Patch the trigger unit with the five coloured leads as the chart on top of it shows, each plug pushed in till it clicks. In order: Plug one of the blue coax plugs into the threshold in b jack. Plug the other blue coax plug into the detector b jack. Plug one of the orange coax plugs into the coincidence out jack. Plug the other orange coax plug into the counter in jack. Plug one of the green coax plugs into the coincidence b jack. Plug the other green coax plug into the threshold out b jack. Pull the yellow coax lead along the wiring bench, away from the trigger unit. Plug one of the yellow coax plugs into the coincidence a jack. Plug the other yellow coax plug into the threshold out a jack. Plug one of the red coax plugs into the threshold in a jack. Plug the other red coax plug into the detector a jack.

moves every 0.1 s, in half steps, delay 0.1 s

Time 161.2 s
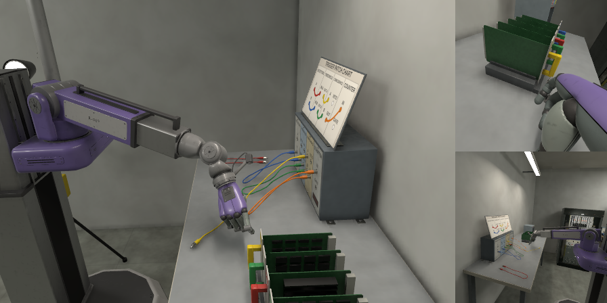C522 R513634440543590500500500400053t498489619i516579605m506536586r492532578l482532570e466586478

R500446511
R500454509
R498470505
R499486503
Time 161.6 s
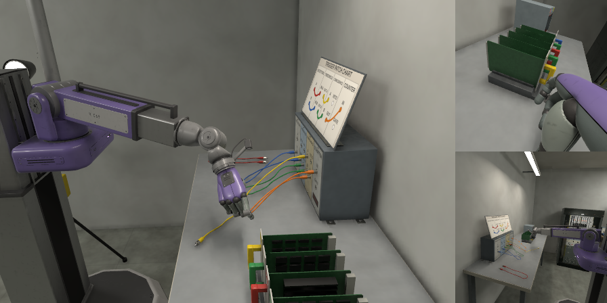C522 R513625443543590500500500400053t497489619i516579605m506536586r492532578l482532570e466578480

hold
hold
hold
R490500502503510501500t518503503i500498500
R481502506505524502500t518507503i501494500
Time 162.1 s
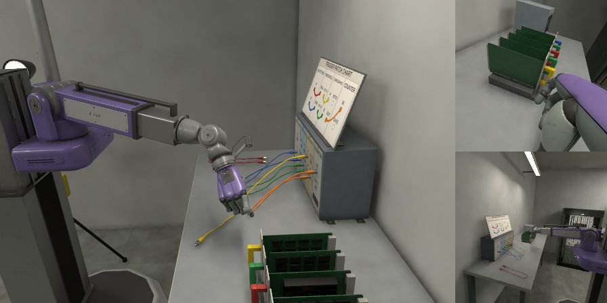C522 R514624443543590500500500400053t497489619i516579605m506536586r492532578l482532570e466576480

R472506510508538503500t514510502i501491500
R466508513510548502500t504511501i501490500
R462508512512554502500t501509500i500495500
R458510514512560502500t500508496i500496500
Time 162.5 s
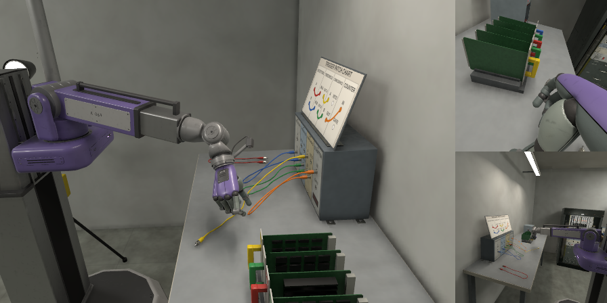C522 R508625444541591495476505403039t515499622i517570605m506536586r492532578l482532570e468576484

R458510514514562503500t500510488i500498500
R457510512514562503500t501511486
R457510512514560503500t501511488
R457512512515562504500t501510492
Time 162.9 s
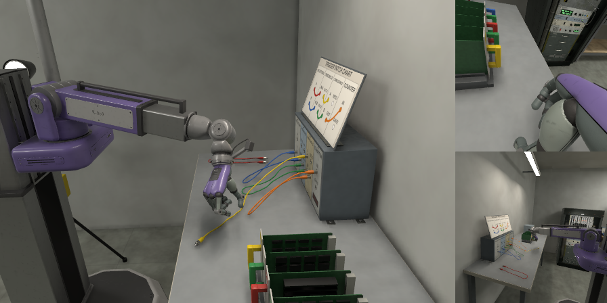C522 R500627447536592487438513422024t515512612i518567605m506536586r492532578l482532570e473575486

R459512511514562507500t501509496
R460514509515562509500t501510498
R463514510513562510500t500501500i500498499
R465516509514562511500t500503499i501494497m500499498r500499497l501500498
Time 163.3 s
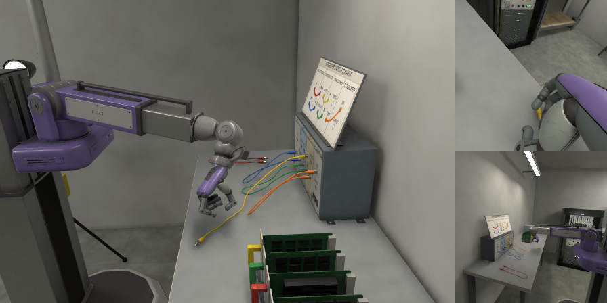C522 R491630449526595482411516457011t517525604i518566605m506536586r492532578l482532570e478576482

R466518508511562515500t501500500i500500499m500500501r499500500l500500501
R468520507509560516500t501504500i500502501m500501501
R473526508507554517500r500500501
R476532506507546517500
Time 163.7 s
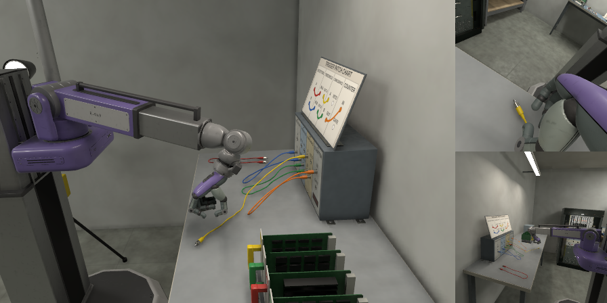C522 R484634451509598480400509500008t517527604i518565604m507536587r491532578l482532570e484579474

R486538504506530513500
R492538501503514507500
R496524502
hold
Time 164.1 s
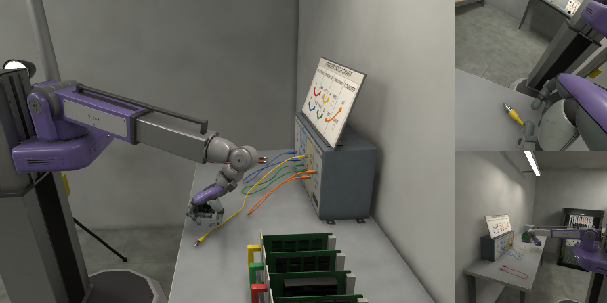C522 R480641451496598483403500523007t517530604i518566605m506537587r491531579l482532571e487587468

hold
hold
R490510487
R483522477
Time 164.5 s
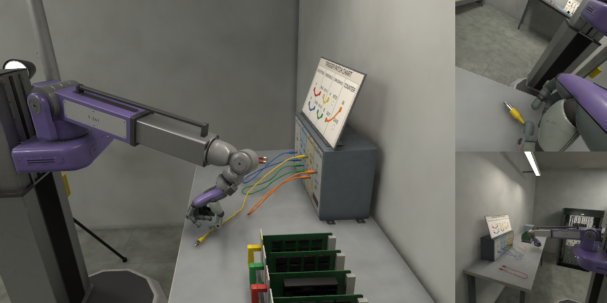C522 R480642451496598483403500523007t517530604i518566605m506537587r491531579l482532571e487589468

R484530479
R490532487
R495528493
R497518499
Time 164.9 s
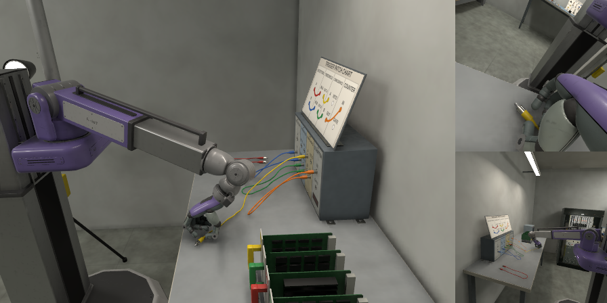C522 R477649448496598483403500523007t517530604i518566605m506537587r491531579l482532571e485594464

R498508501
hold
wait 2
Rt500504500i500496500
Rt500505500i500495499
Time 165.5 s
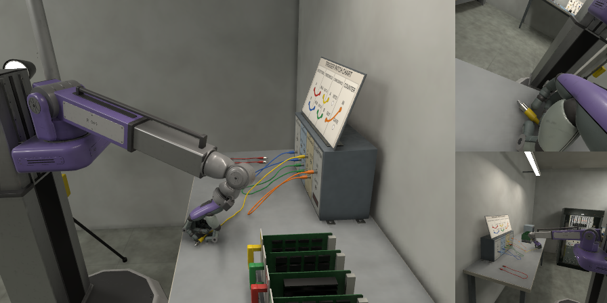C522 R477651448496598483403500523007t517530604i518566605m506537587r491531579l482532571e485596464

Ri500495499
Ri501495499
Rt500502500i501495499
Ri501495499
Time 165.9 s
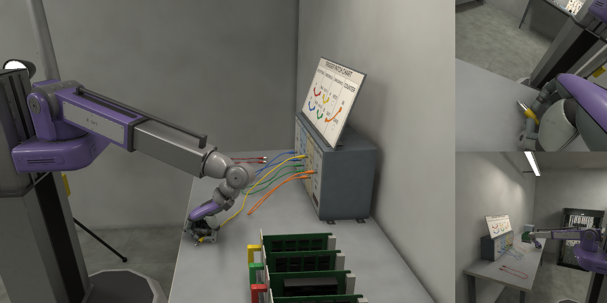C522 R477651448496598483403500523000t517534604i519560604m507537587r491531579l482532571e485596464

R500502500t501502498i501496498r500500499
R500504500t501512492i502488492m500498496r500499496l501500497
R498506501t503521485i504482485l502499496
R497506499t503523484i504481484m500498496r500499496
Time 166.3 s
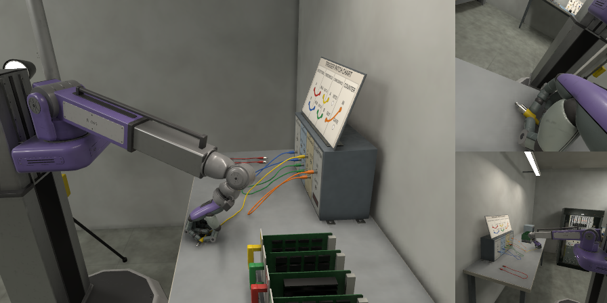C522 R477651448496598483403500523000t518536603i520556603m507536586r492531578l482532570e485596464

R497506499i504480484m500498496r500499496l502499496
Rt504524482m500498496r500499496l501499496
Rm500499496r500499496l501499496
R498506501m500499496r500499496l501499496
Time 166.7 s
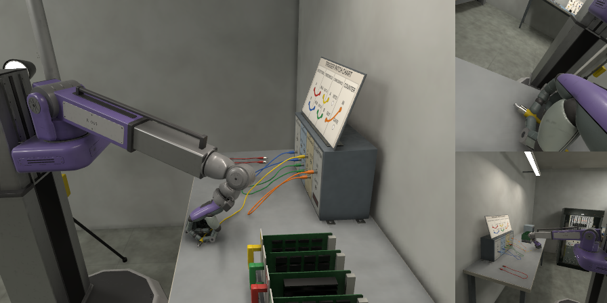C522 R477651448496598483403500523000t518537604i520555602m507533581r492530573l483530564e485596464

Rm500499496r500499496l501500497
Rm500499496r500499496
Rm500499496r500499496l500501498
hold
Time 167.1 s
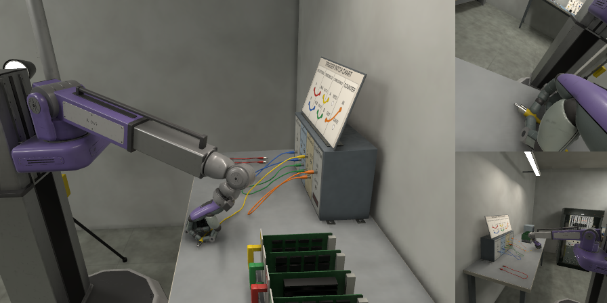C522 R477651448496598483403500523000t518538604i519555602m507532576r492529569l484530560e485596464

Rm500500497r500500496l500501499
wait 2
R500492500m500501498r500500497l500500499
R498484501
R499468503499498498500
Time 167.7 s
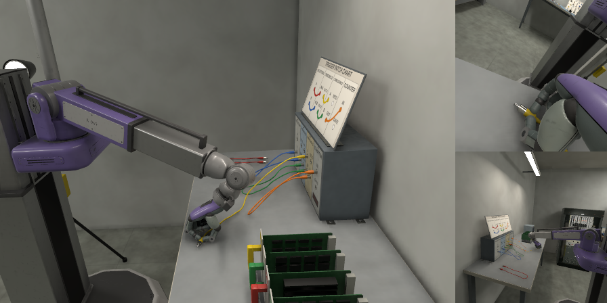C522 R477651448496598483403500523000t518538604i519556603m507532571r492528565l483531557e485596464

R504452509500492496500
R519440529500478491500t503523480i505479482l501500501
R534438548499464487500
R548440566497452484500
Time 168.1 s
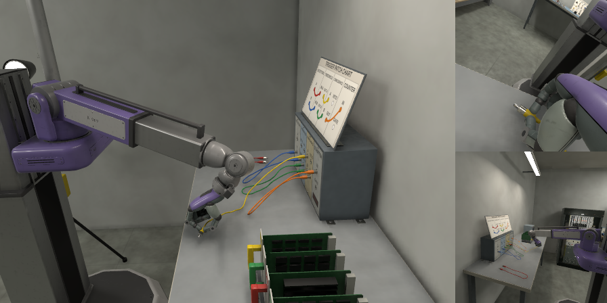C522 R479642450500599483401503516000t518538604i519556603m507533570r492528564l483531556e485588468

R555444576495446485500
R560448583494442485500
R564450581494440485500
R564456581492442486500
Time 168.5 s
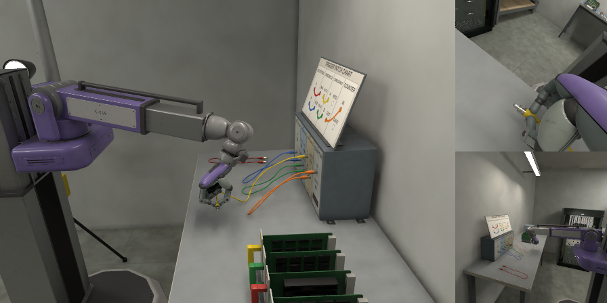C522 R491630465517597484403513479000t517538604i520556603m507533570r492528564l483531556e485576490

R564456581488442488500
R565460583486442489500
R565460585486442489500
R568460586485442491500
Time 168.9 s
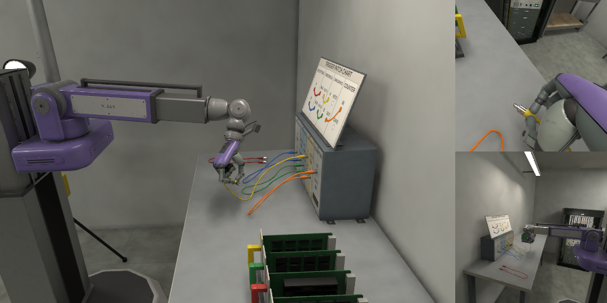C522 R505621483531594487422517440000t517538604i520556603m507533570r492528564l483531556e484569512

R567462584483444492500
R572466584482444493500
R572468584479444492500
R576474585479442492500t504523479i505479483
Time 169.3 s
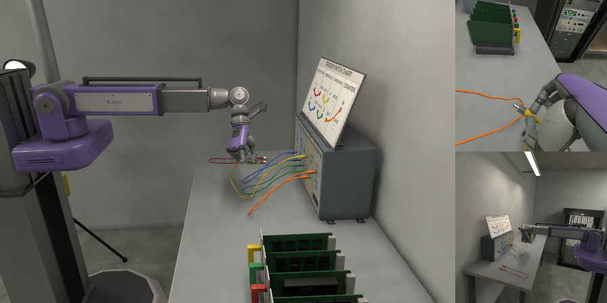C522 R520614501541591491453512412000t517538604i520556603m507533570r492528564l483531556e484565531

R578484584480444494500
R586502576480446494500
R590520566482452493500
R585540546487464495500
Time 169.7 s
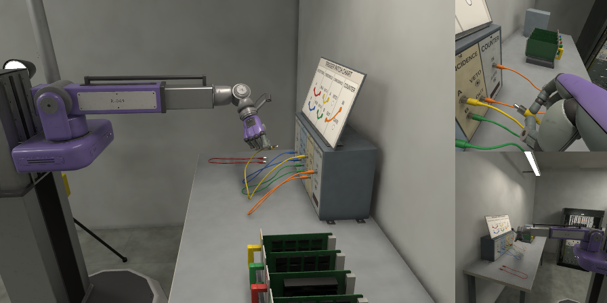C522 R536611519547588494492498400000t518538605i519556603m507533570r492528564l483531556e487567546

R574552524492478497500
R555548506
R539534498
R519516494
